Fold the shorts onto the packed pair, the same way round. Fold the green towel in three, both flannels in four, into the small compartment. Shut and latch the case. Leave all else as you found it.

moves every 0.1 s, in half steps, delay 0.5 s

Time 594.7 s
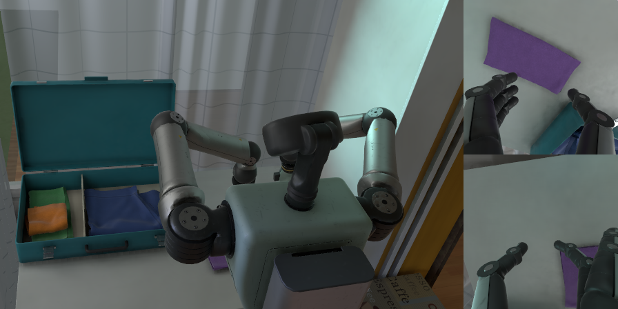C536 R588791595514598513527509404043t500469645i523600631m500530647r477601630e634682557 L541795552501600500421500439081t500555646i523455647m500456647r477455647e480686527

L513530495501518498500t500500499i500501500m500501500r500501500
L513532495502518496500t500499500
L511532496504516497500t500495499i500502499m500502499r500502499
L507530494504512497500t500485498i500507499m500507499r500507499
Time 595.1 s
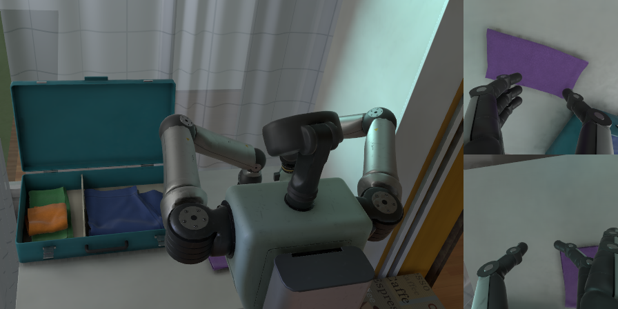C536 R588791595514598513527509404043t500469645i523600631m500530647r477601630e634682557 L545801551500600500413500450066t500545645i523462647m500462647r477461647e486689528

L504526495501508498500t500498500i500499500m500499500r500499500
L501524498501504498500
L499518497
L499514497m500498500r500498500
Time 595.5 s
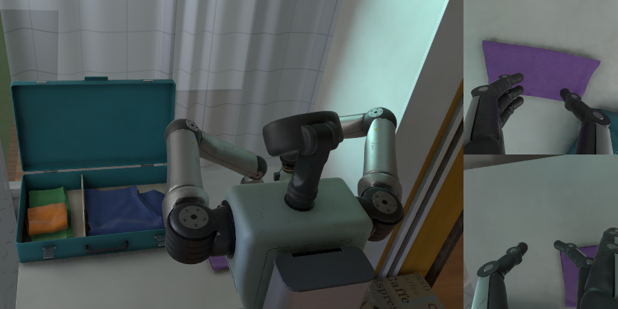C536 R588791595514598513527509404043t500469645i523600631m500530647r477601630e634682557 L548808551502600500407502462061t500542645i523464647m500463647r477463647e489693529

L499508497
L499506497
L499504497501502498500
L499504497
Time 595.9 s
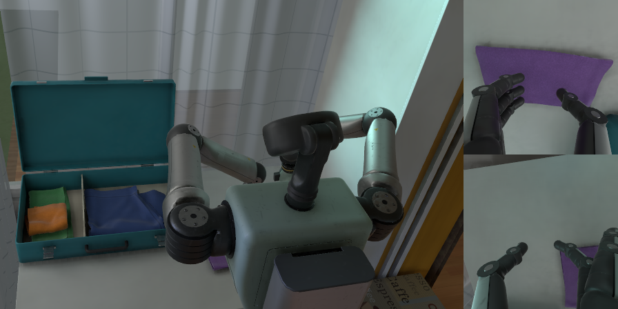C536 R588791595514598513527509404043t500469645i523600631m500530647r477601630e634682557 L549814551503600501406503467055t500537645i523464647m500464647r477464647e491697530

hold
L498502499
hold
hold
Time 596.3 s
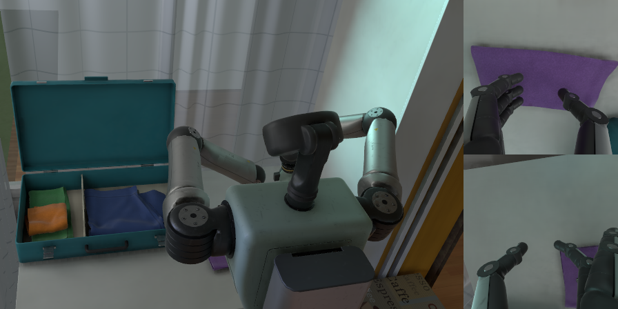C536 R588791595514598513527509404043t500469645i523600631m500530647r477601630e634682557 L549816551503600501406503467058t500538645i523463647m500463647r477463647e491699530

hold
L499504497
L497512496
L497516496
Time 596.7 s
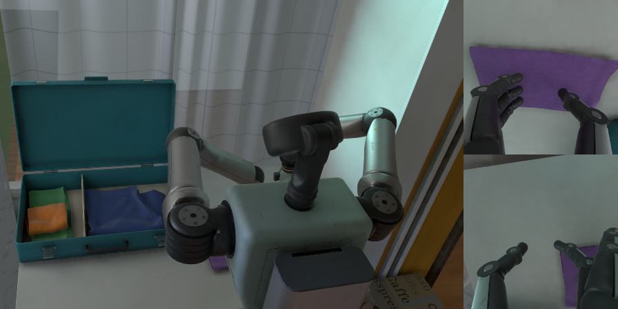C536 R588791595514598513527509404043t500469645i523600631m500530647r477601630e634682557 L549817551504600501405504468058t500538645i523463647m500463647r477463647e491700530

L497514496
L497516496
L497518496
hold
L499502497
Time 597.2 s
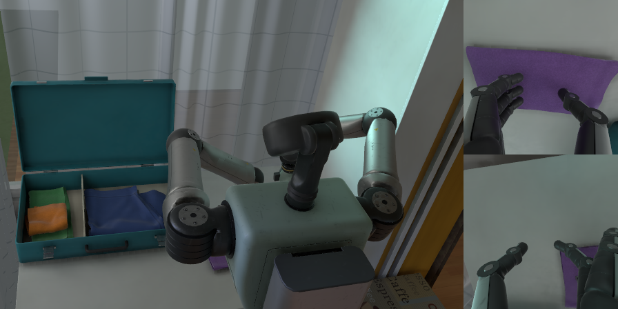C536 R588791595514598513527509404043t500469645i523600631m500530647r477601630e634682557 L549819551504600501405504468058t500538645i523463647m500463647r477463647e491701530

hold
hold
hold
L499502497
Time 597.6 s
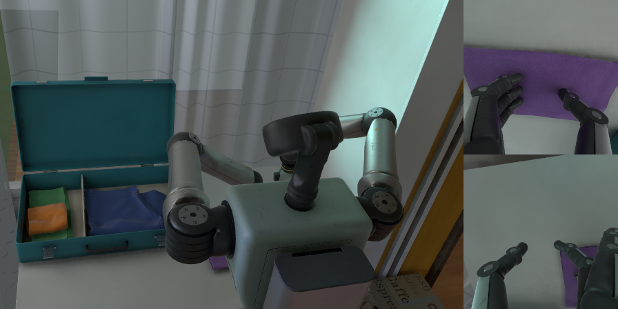C536 R588791595514598513527509404043t500469645i523600631m500530647r477601630e634682557 L549823550504600501405504468058t500538645i523463647m500463647r477463647e491704529

hold
hold
L499502497
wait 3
L499504497t500499500i500501500
Lt500493499i500504500m500503500r500503500
L499502497t500487498i500507499m500507499r500507499
Lt500484497i500508499m500509499r500509499
Lt500480495i500511498m500512498r500512498
Lt500487497i500509499m500509499r500509499
Lt500494500m500506500r500506500
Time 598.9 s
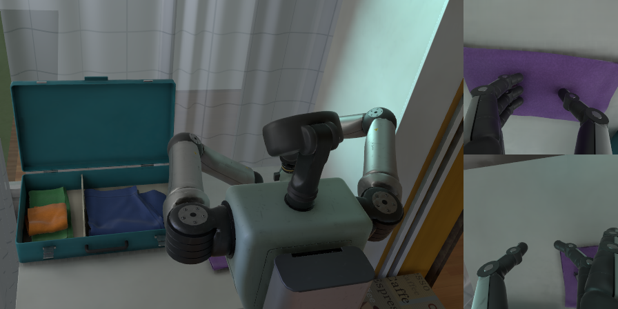C536 R588791595514598513527509404043t500469645i523600631m500530647r477601630e634682557 L549823551503600501405504468058t500538645i523463647m500463646r477463646e492704529

L497502496t500500502
Lt500502503i500502501
Lt500503502r500501501
Lt500503502m500501501
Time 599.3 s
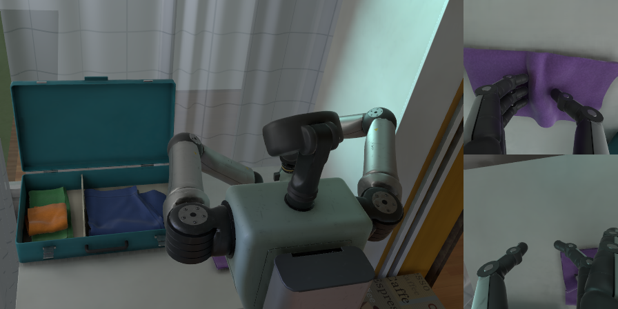C536 R588791595514598513527509404043t500469645i523600631m500530647r477601630e634682557 L549823551504600501405504468032t500522642i523473645m500473645r477473645e492704529

L497504496
Lt500504501
Lt500506501i500498500m500498500r500498500
Lt500509502i500495501m500496501r500496501
L497502496t500509502i500494501m500495501r500495501
Lt500509502i500494501m500495501r500495501
Lt500509501i500495500m500495500r500495500
Lt500509501
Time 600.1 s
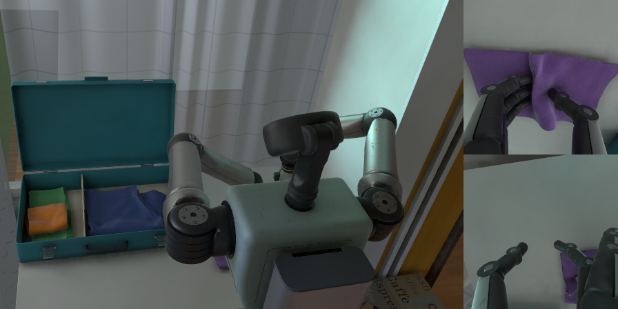C536 R588791595514598513527509404043t500469645i523600631m500530647r477601630e634682557 L549823551504600501405504468027t500521643i523477646m500476646r477476646e491705529

Lt500508501m500497500r500497500
Lt500500501i500501500m500501500r500501500
Lt500491498i500505499m500505499r500505499
Lt500482495i500510498m500510498r500510498
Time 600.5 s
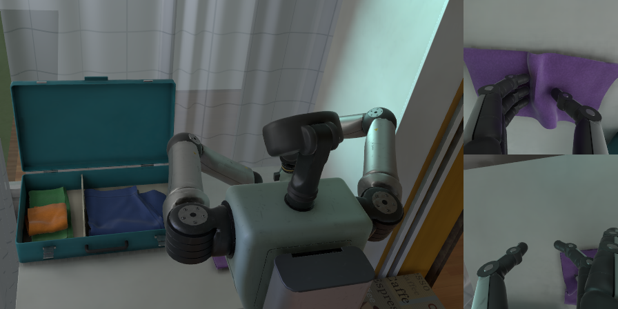C536 R588791595514598513527509404043t500469645i523600631m500530647r477601630e634682557 L549823550504600501405504468036t500527644i523472647m500473647r477473647e491704529

L499502497t500476492i500512497m500513497r500513497
Lt500478492i500512497m500513497r500513497
Lt500487496i500508499m500509499r500509499
L497502496t500498501m500504500r500504500
Lt500504504i500501502m500502501r500501502
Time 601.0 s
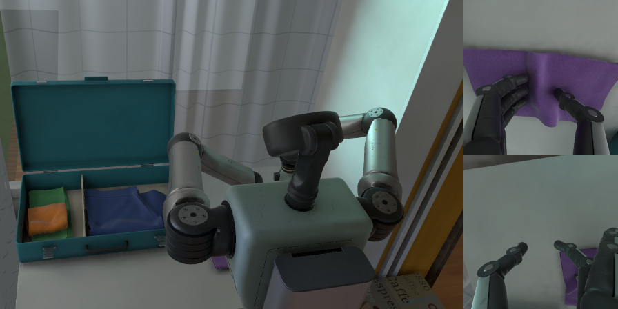C536 R588791595514598513527509404043t500469645i523600631m500530647r477601630e634682557 L549823550504600501405504468040t500529645i523471646m500471646r477471646e492704529

Lt500505504i500499502m500501501r500500501
L498502499t500506504r500499501
Lr500499501
Lt500505503m500500501
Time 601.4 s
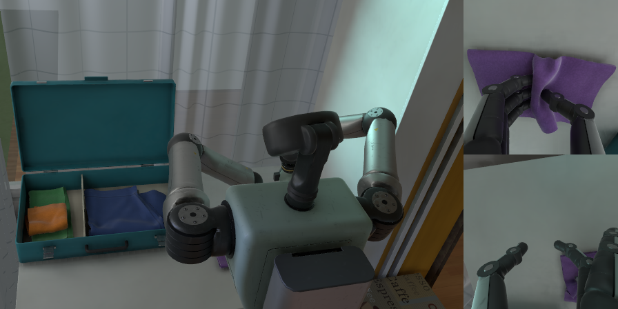C536 R588791595514598513527509404043t500469645i523600631m500530647r477601630e634682557 L549823550504600501405504468007t500508638i523483643m500483644r477484644e492705529

Li500498501r500498501
Lt500507502i500496501m500497501r500496501
Lt500510502i500494501m500495501r500494501
Lt500511502i500494501m500494501r500493501
Lt500511502i500494501m500494501r500494501
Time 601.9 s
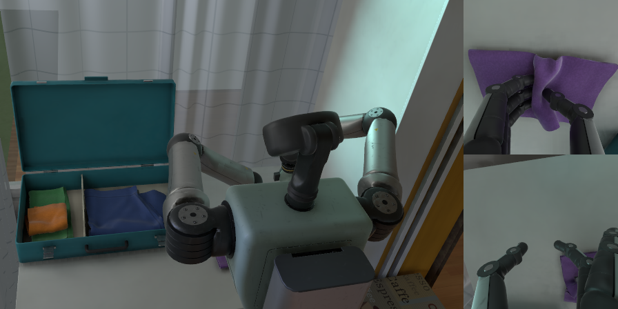C536 R588791595514598513527509404043t500469645i523600631m500530647r477601630e634682557 L549823551504600501405504468012t500513643i523484645m500484646r477484645e491705529

Lt500510502m500495500r500495501
L497502496t500510502i500496501m500495500r500496501
Lt500509502r500496501
Lt500503501i500499500m500499500r500499500
Lt500493499i500504499m500504500r500504499
Lt500484495i500509498m500509498r500509498
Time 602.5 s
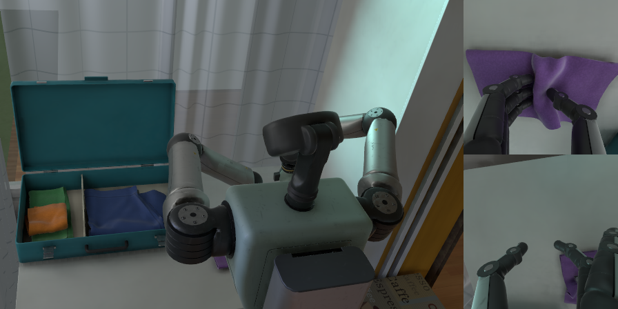C536 R588791595514598513527509404043t500469645i523600631m500530647r477601630e634682557 L549823551504600501405504468022t500519644i523479646m500480646r477479646e491705529

Lt500476490i500513496m500513496r500513496
Lt500476489i500514496m500514496r500514496
Lt500484493
Lt500494498i500504499m500507499r500505499
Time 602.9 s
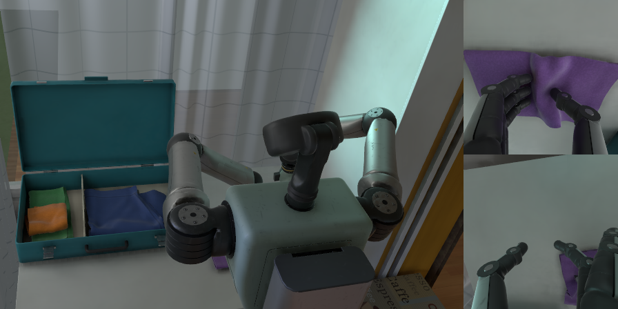C536 R588791595514598513527509404043t500469645i523600631m500530647r477601630e634682557 L549823551504600501405504468031t500524644i523476647m500476646r477476647e491704529

L499502497t500499501i500500501m500505500r500501501
Lt500502502i500498502m500504500r500499501
Lt500503503i500497502m500502501r500498502
Lt500504503
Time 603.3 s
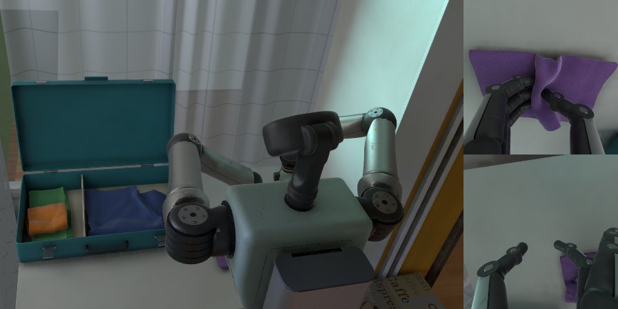C536 R588791595514598513527509404043t500469645i523600631m500530647r477601630e634682557 L549824551504600501405504468006t500508639i523487644m500484644r477487644e491705529

Lt500504503
Lt500504502i500498501m500501500r500498501
Lt500505502i500497501m500499500r500497501
Lt500506503i500498502m500500501
Lt500507503i500498502r500497502
L499502497t500502503i500500502m500502501r500501502
Lt500499502i500503501m500504500r500503501
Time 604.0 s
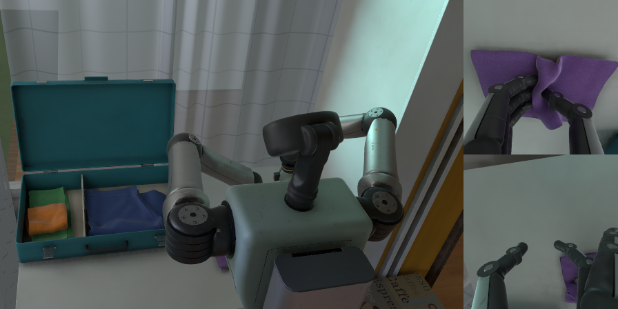C536 R588791595514598513527509404043t500469645i523600631m500530647r477601630e634682557 L549823551504600501405504468007t500510642i523488645m500485646r477488645e491705529

Li500504500m500505500r500505500
Lt500497501i500505500m500506500r500506500
L497504496t500496501i500505500
Lt500501500i500505500m500507499r500506500
L497504496i500506500m500508499r500507500
Li500506499m500503498r500507499
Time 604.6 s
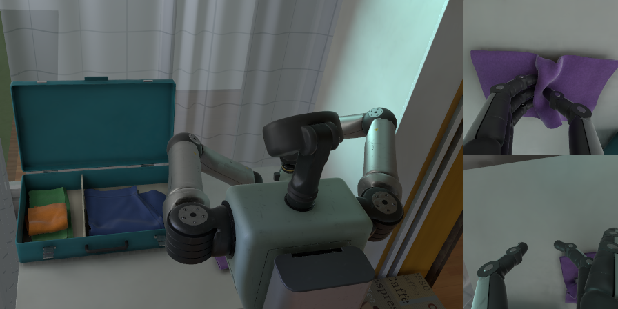C536 R588791594514598513527509404043t500469645i523600631m500530647r477601630e634682557 L549823551504600501405504468008t500512644i523488647m500486647r477488647e491704529

L497504496i500506500r500507499
L495502496t500494498i500503498m500506497r500505497
Lt500484493i500508496m500512496r500509495
L495504496t500475487i500513493m500517494r500514493
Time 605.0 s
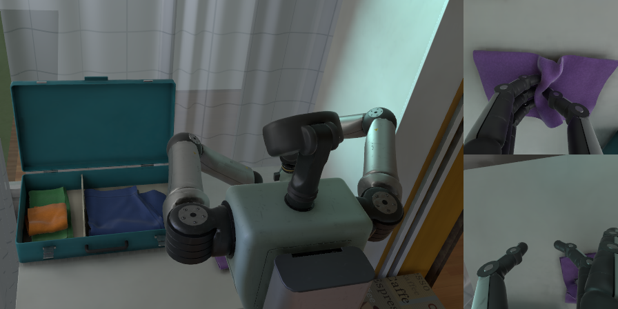C536 R588791594514598513527509404043t500469645i523600631m500530647r477601630e634682557 L549823551504600501405504468006t500512645i523492647m500488648r477492648e491704529

Lt500473484i500514492m500518492r500515492
Lt500474485i500512494
Li500509495
Lr500511494
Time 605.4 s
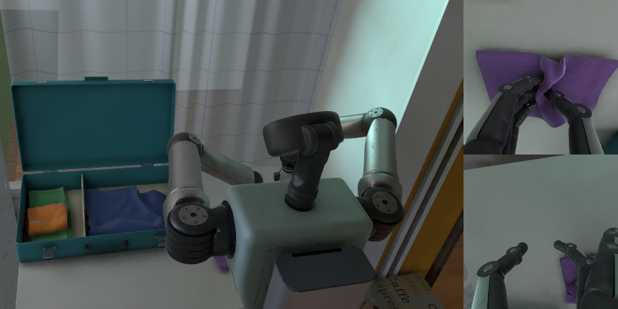C536 R588791595514598513527509404043t500469645i523600631m500530647r477601630e634682557 L549823551504600501405504468006t500513645i523496647m500490647r477496647e491704529

hold
L499504497
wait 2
L499502497
L499498497
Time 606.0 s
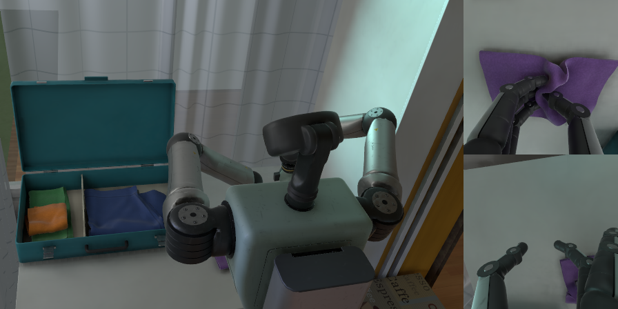C536 R588791595514598513527509404043t500469645i523600631m500530647r477601630e634682557 L549823551504600501405504468003t500511644i523501644m500490647r477500645e491704529

L499494497
L499492497
L497488496499500502500
L497484496
L499476497
L498468499
L498460499r500507496
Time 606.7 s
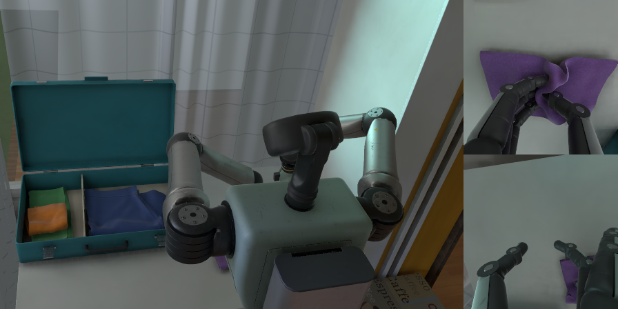C536 R588791595514598513527509404043t500469645i523600631m500530647r477601630e634682557 L549822551504600501405504468003t500511644i523501644m500490647r477501645e491704529

L498452499499500502500
L496444498501502503500
L495440497501504503500e499454497
L491438500501506503500
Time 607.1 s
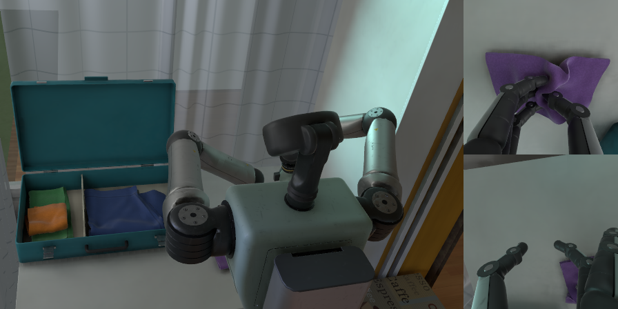C536 R588791595514598513527509404043t500469645i523600631m500530647r477601630e634682557 L549819550503600501405503468003t500510644i523502644m500490647r477503643e491702530

L490438502501508503500
L486438502501510503500
L483438503501510503500
L480442504503510504500
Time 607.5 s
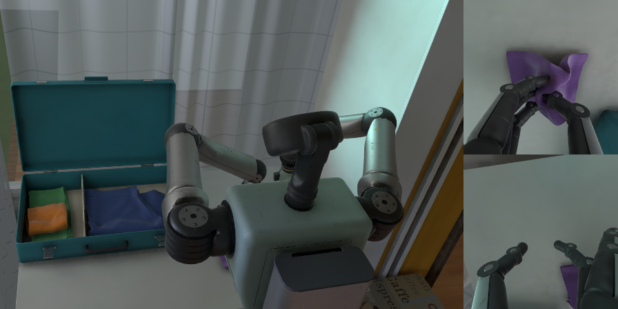C536 R588791595514598513527509404043t500469645i523600631m500530647r477601630e634682557 L549809551502600501405502468003t500510644i523502644m500490647r477504643e489695529

L480448504501510503500
L476454504501514503500e487462490
L471460504501516503500e488462488
L465464504502518505500
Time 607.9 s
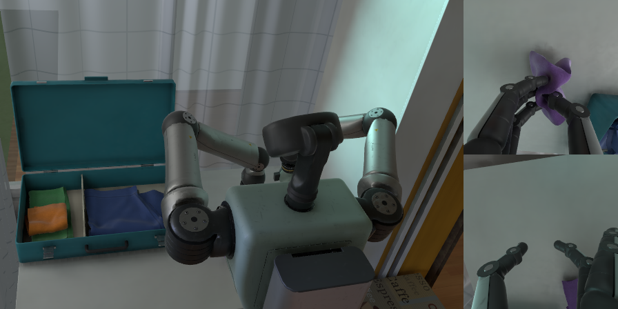C536 R588791595514598513527509404043t500469645i523600631m500530647r477601630e634683557 L547796551500600502403501474003t500510644i523502643m500489647r477504643e487685528

L458464505502518505500
L452464504500520504500
L447468504500520504500
L445470503502520505500
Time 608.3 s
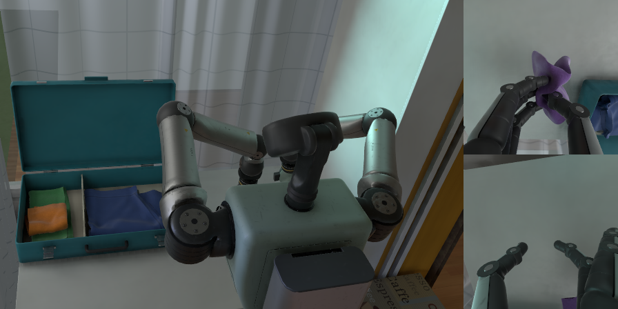C536 R588791595514598513527509404043t500469645i523600631m500530647r477601630e634682557 L542785553499600503402499482003t500510644i523503643m500489647r477504643e483676525

L441470503502520505500m500519492
L439472502500518504500
L437476502500518504500
L437480503502520505500e467480476
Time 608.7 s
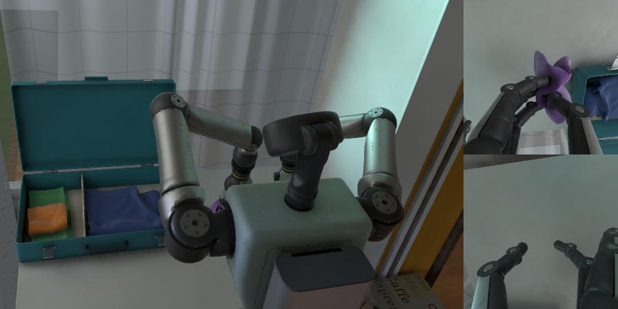C536 R588791595514598513527509404043t500469645i523600631m500530647r477601630e634682557 L534777554496600504400496496003t500510644i523503643m500489647r477504643e478669522

L437482503502520505500e472478476
L439484502502518505500e472484476
L441488503500518504500e473490478
L442490501500518504500e474492479
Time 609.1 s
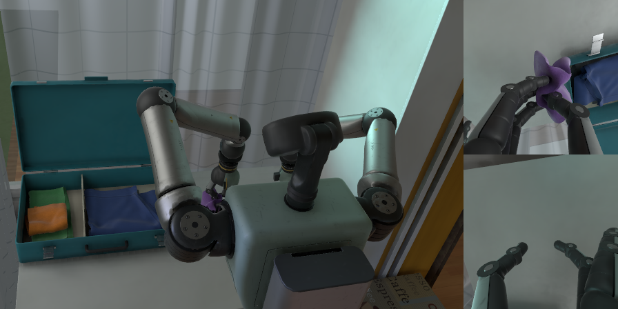C536 R588791595514598513527509404043t500469645i523600631m500530647r477601630e634682557 L521771556493600505401493510003t500510644i523504643m500489647r477505643e470663517

L444492502499516506500
L444492502499516506500
L444492502501516507500
L442494501502516505500e466512482
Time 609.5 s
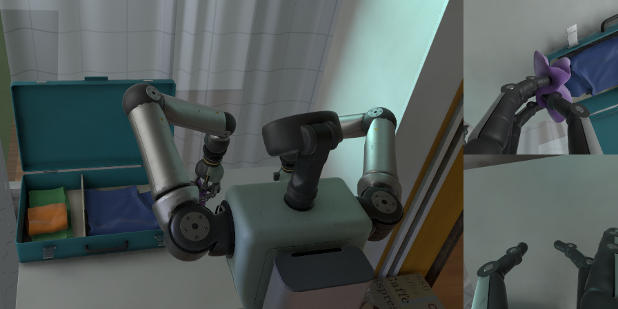C536 R588791595514598513527509404043t500469645i523600631m500530647r477601630e634682557 L508767557491599508403489524003t500509644i523504642m500489647r477505642e463659511

L440494501500516504500e462518482
L440494501499516506500
L446494503499514506500
L466496502500508504500
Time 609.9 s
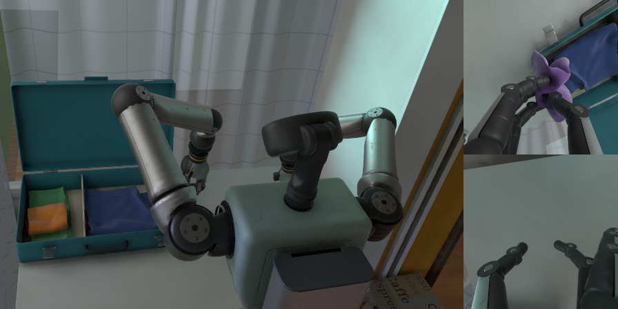C536 R588791595514598513527509404043t500469645i523600631m500530647r477601630e634682557 L495766558488599508408486536003t500509644i523504642m500489647r477505642e457657506

hold
hold
hold
L502498496500502500500
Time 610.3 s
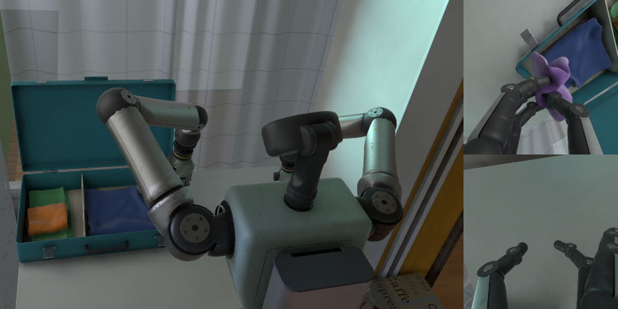C536 R588791595514598513527509404043t500469645i523600631m500530647r477601630e634682557 L482765559486599509413483547003t500509644i523504642m500489647r477506642e450659502

hold
hold
L501498498
hold
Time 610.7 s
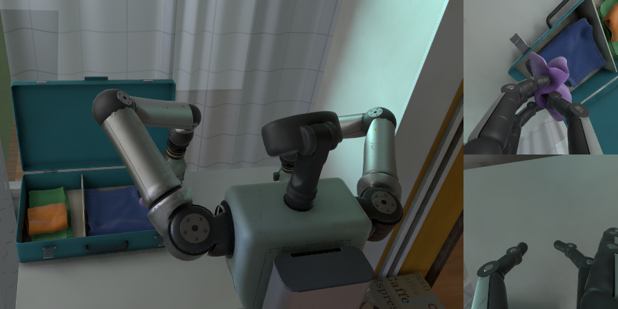C536 R588791595514598513527509404043t500469645i523600631m500530647r477601630e634682557 L478764559484598510415482550003t500509644i523504642m500489647r477506642e448659500

hold
L485496499500504500500
L460496501501510503500e478516490
L442494501500514504500e468520483
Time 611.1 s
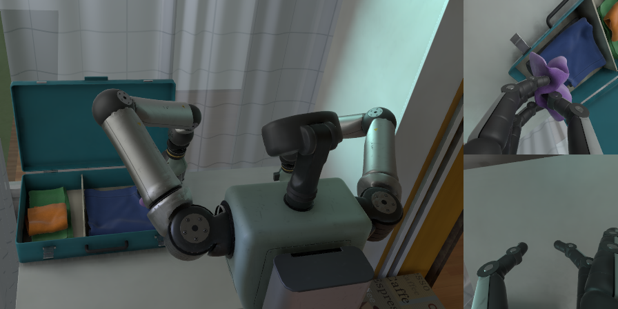C536 R588791595514598513527509404043t500469645i523600631m500530647r477601630e634682557 L478764559485598510416482551003t500509644i523504642m500489647r477506642e448659500

L438496500499516506500
L438496500499516506500
L443496500499516506500
L442494501501516507500
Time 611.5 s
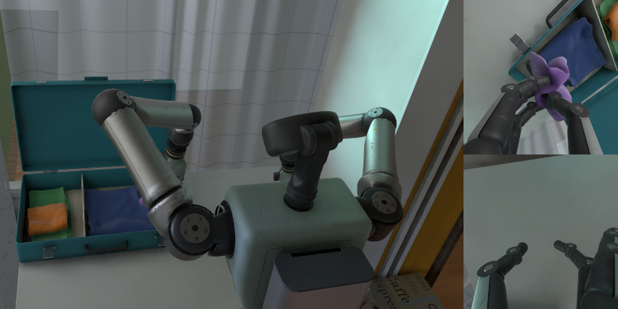C536 R588791595514598513527509404043t500469645i523600631m500530647r477601630e634682557 L477764559485598510416482551003t500509644i523504642m500489647r477506642e448659500

L439494502501516507500e474522481
L440496501500516504500
L440498501500514504500
L442496501499514506500
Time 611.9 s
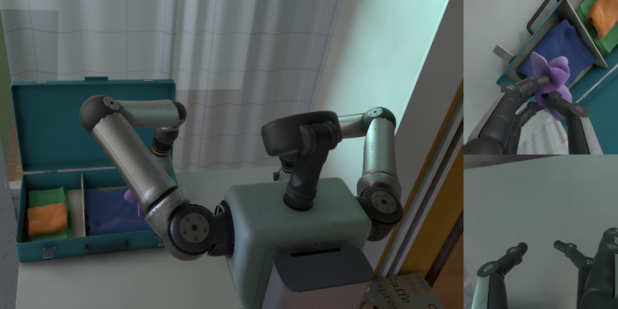C536 R588791595514598513527509404043t500469645i523600631m500530647r477601630e634682557 L464764560482598511423479560003t500509644i523505642m500489647r477506642e442661495

L444496502499516506500e484516488
L444498502499516506500e480522486
L440500501499514506500
L439498502500512504500
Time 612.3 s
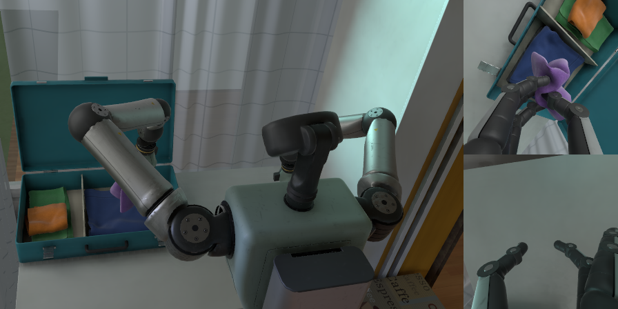C536 R588791594514598513527509404043t500469645i523600631m500530647r477601630e634682557 L451763561480597513432477569003t500509644i523505642m500489647r477506642e436664490

L439496502500510504500
L435496502502510505500e486522491
L435498502501510507500e486524491
L434500500499510506500
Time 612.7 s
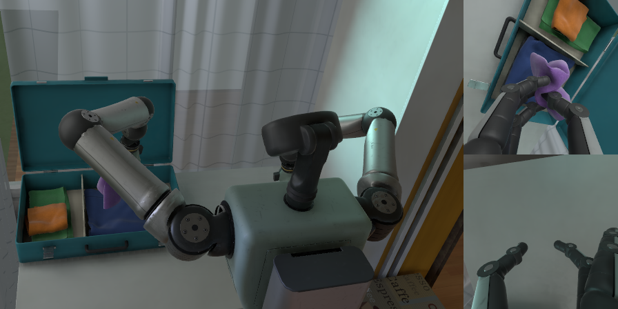C536 R588791594514598513527509404043t500469645i523600631m500530647r477601630e634682557 L438763562478597514441475577003t500509644i523505642m500489647r477506642e432667486

L435500502500510504500e492520498
L435498502500510504500e490526498
L436500501499512506500e495518502
L437500502499512506500e497516505
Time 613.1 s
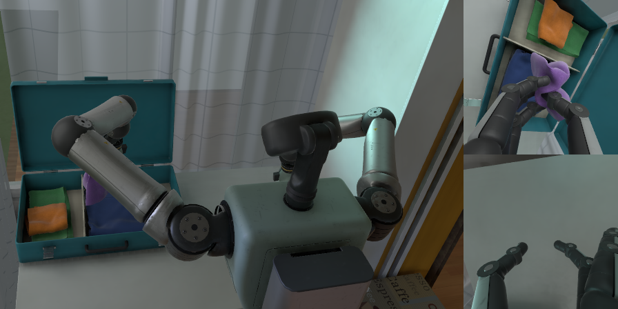C536 R588791594514598513527509404043t500469645i523600631m500530647r477601630e634682557 L425763563476596516448474581002t500509644i523505642m500489647r477506642e429670482

L439500502500510504500e497522507
L442500501500510504500
L444502502500510504500
L448500502499510506500
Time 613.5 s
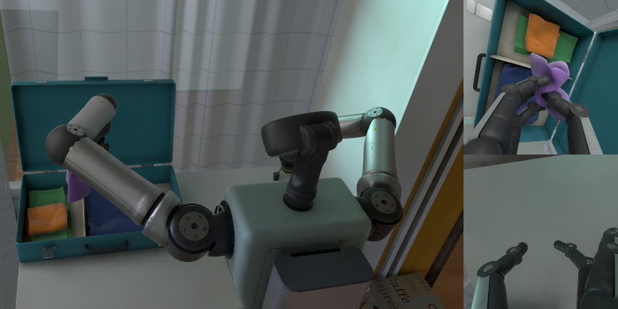C536 R588791594514598513527509404043t500469645i523600631m500530647r477601630e634682557 L410763564475595517455473585002t500509644i523506642m500489647r477507641e426674480

L453500502499510506500e502518514
L457502502500510504500e502520514
L460506501500510504500e504516515
L466512502500508504500
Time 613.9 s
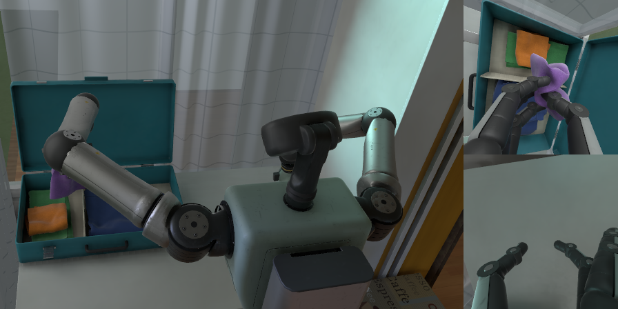C536 R588791594515598513527509404043t500469645i523600631m500530647r477601630e634682557 L396764565473595518463473589002t500508644i523506642m500489648r477507641e425678480

L478520501
L487524500
L491520500
L494516499
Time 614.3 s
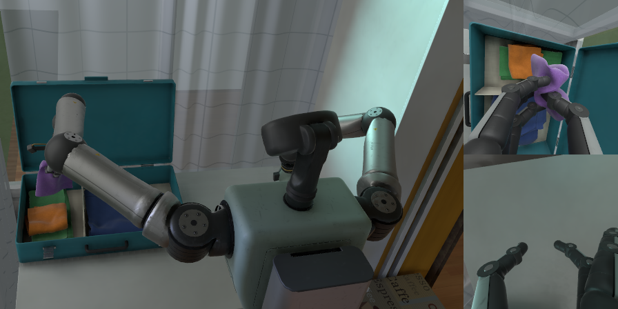C536 R588791594515598513527509404043t500469645i523600631m500530647r477601630e634682557 L385765566472594519470472591002t500508644i523506642m500489648r477507641e425681482

L496512498
L499508497
L499508497
L499504497
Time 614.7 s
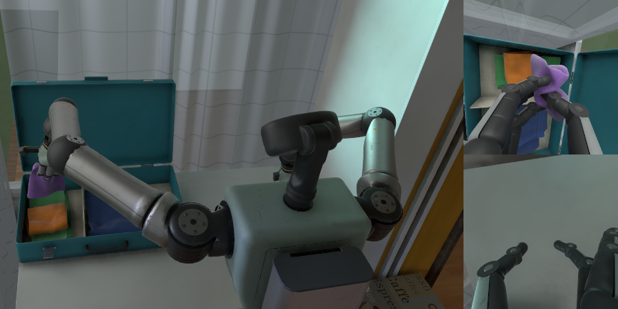C536 R588791594515598513527509404043t500469645i523600631m500530647r477601630e634682557 L379769567471594520474472592002t500508644i523506642m500489648r477507641e425684484

L501502498
hold
L504498497
hold
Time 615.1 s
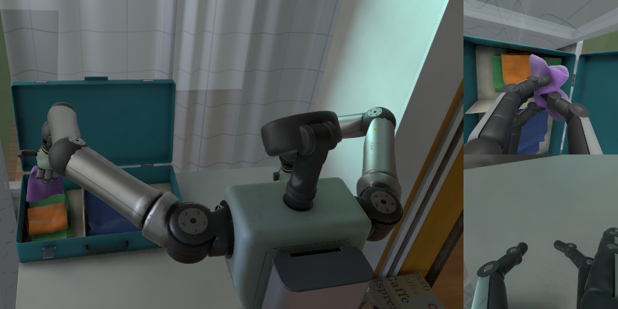C536 R588791594515598513527509404043t500469645i523600631m500530647r477601630e634682557 L378773567471594520474472592002t500508644i523506641m500489648r477507641e426686485

hold
hold
hold
hold
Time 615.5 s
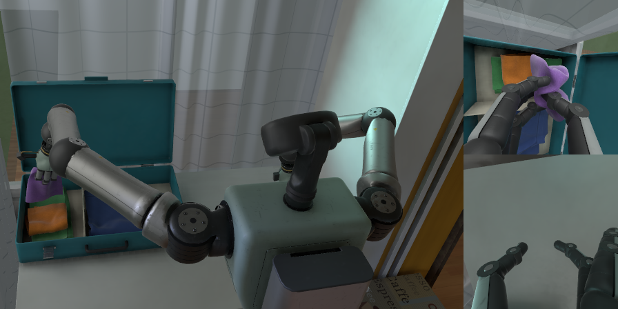C536 R588791594515598513527509404043t500469645i523600631m500530647r477601630e634682557 L377774567471594520474472592002t500508644i523506641m500489648r477507641e426686485

L505496498500502500500
L507494499
hold
hold
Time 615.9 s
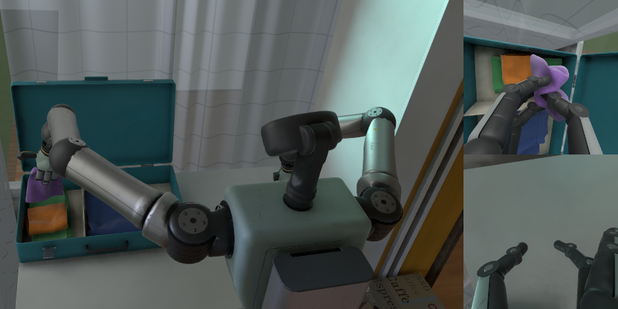C536 R588791594515598513527509404043t500469645i523600631m500530647r477601630e634682557 L377774567471594520474472592002t500508644i523506641m500489648r477507641e426686485

hold
hold
hold
hold
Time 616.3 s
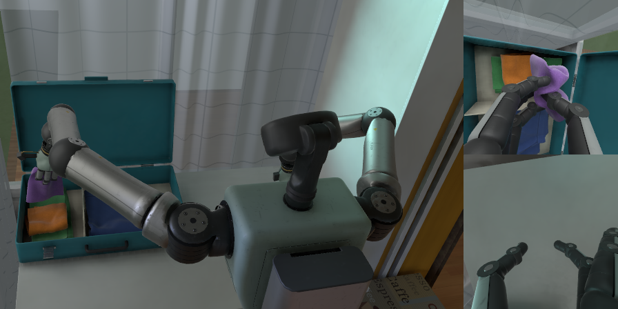C536 R588791594515598513527509404043t500469645i523600631m500530647r477601630e634682557 L377774567471594521475472593002t500508644i523506641m500489648r477507641e426686485

hold
hold
hold
hold
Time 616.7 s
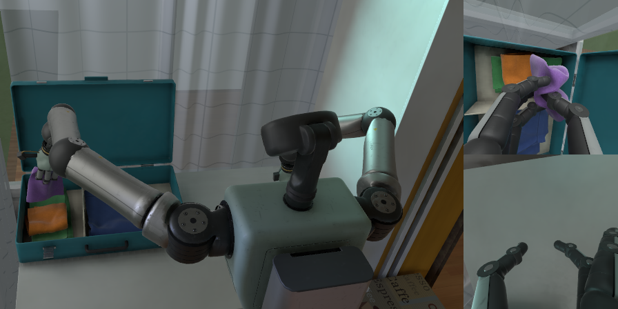C536 R588791594515598513527509404043t500469645i523600631m500530647r477601630e634682557 L377774567471594521475472593002t500508644i523506641m500489648r477507641e426686485

hold
hold
hold
hold
